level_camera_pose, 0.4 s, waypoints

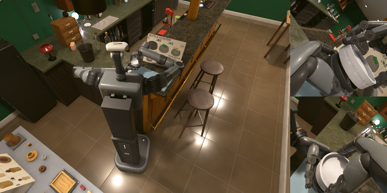R -99 971 1218, 0 100 0, -83 0 55, 86, tips 17 -2 124, 29 101 125, 6 101 125, -14 43 56. L -99 1035 1222, 98 0 17, 17 -11 -98, 59, tips 13 5 124, 28 -96 125, 6 -45 67, -14 -43 56. Base. Camera 1131, 0 78 62, 100 0 0
R475743554500600500417500555086t500500500i500500500m500500500r500500500 L475759555598500517517489402059t500500500i500500500m500500500r500500500 B500500500

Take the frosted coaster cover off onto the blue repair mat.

R475739554500600499417500555071t504546495i500485503m500479499r500499500 L475759555599499517517489402045t508457500i496546495m500500497 B500500499
